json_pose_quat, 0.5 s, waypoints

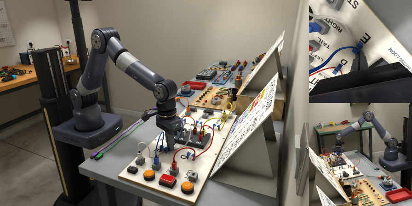R 596 -107 28, 8 -6 -99, -84 53 -10, 2. Base. Camera 924 -781 511, -46 81 -37, 88 48 -6
{"arm": {"position": [0.596, -0.107, 0.028], "rotation": [0.024, -0.480, 0.876, -0.044], "gripper": 0.002}, "base": [0.000, 0.000, 0.000]}

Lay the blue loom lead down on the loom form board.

{"arm": {"position": [0.596, -0.107, 0.027], "gripper": 0.032}}
